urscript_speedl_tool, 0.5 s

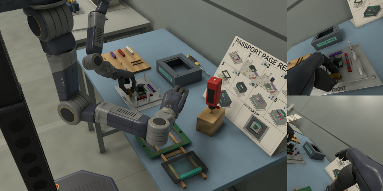R 69 697 882, 23 74 64, 25 -67 69, 96, tips 15 -12 123, 21 106 124, 4 106 125, -13 107 122, -28 104 102. L -106 809 1141, 20 98 -9, -77 10 -63, 5, tips 7 -37 123, 19 -55 124, 5 -58 125, -10 -43 56, -22 -42 51. Base. Camera 845, -3 59 81, 100 6 0

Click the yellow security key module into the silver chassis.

speedl(in_tool([0.000, 0.000, 0.000, 0.00, 0.00, 0.00]), a=5) # right
rq_move(0) # right
set_thumb([0.000, 0.000, 0.000]) # right
set_index([0.000, 0.000, 0.000]) # right
set_middle([0.000, 0.000, 0.000]) # right
set_ring([0.000, 0.000, 0.000]) # right
set_little([0.000, 0.000, 0.000]) # right
speedl(in_tool([0.008, -0.003, -0.006, 0.02, 0.00, 0.01]), a=5) # left
rq_move(255) # left
set_thumb([0.000, -0.002, 0.000]) # left
set_index([0.000, -0.002, 0.002]) # left
set_middle([0.000, 0.000, 0.001]) # left
set_ring([0.000, 0.000, 0.000]) # left
set_little([0.000, 0.000, 0.000]) # left
set_base([0.000, 0.000, 0.000])
